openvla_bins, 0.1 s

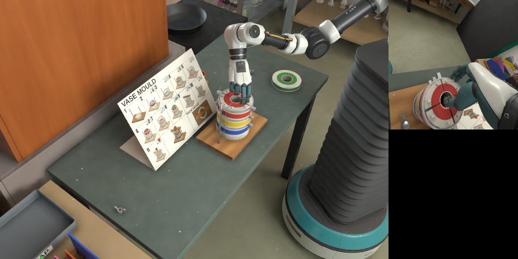R 178 -129 1415, -1 69 73, 13 72 -68, 50, tips 15 14 125, 23 80 125, 6 80 125, -10 40 66, -21 39 60. Base. Camera 1148, 0 -69 -72

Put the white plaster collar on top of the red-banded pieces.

127 119 130 128 136 136 161 128 128 128 128 128 128 128 128 128 128 128 128 128 128 128 128 128 128
